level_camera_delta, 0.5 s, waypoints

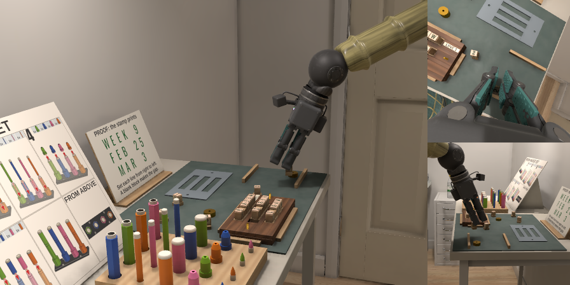R 153 380 1189, -42 91 6, 16 0 99, 14. Camera 1236, -1 27 96, 100 3 0

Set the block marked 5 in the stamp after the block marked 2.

R461473403499439500498
